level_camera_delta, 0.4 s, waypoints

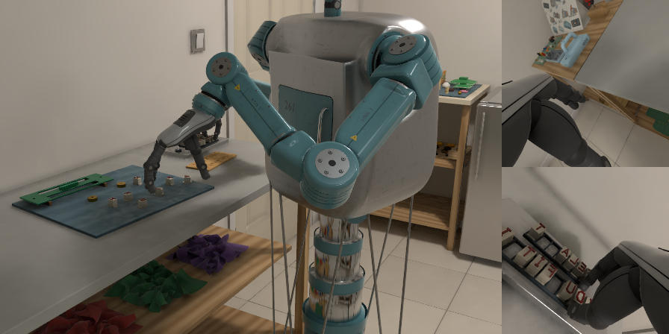R -143 518 1980, 0 100 1, -85 0 52, 11, tips 15 28 124, 15 64 125, 7 45 63. L -140 359 1043, 0 100 0, 84 0 54, 96, tips 15 12 123, 21 -106 124, 4 -106 125. Base. Camera 1406, 0 31 95, 100 0 0

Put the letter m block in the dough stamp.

R493470493500506500502t500498500i500503500m499499510 B500500500
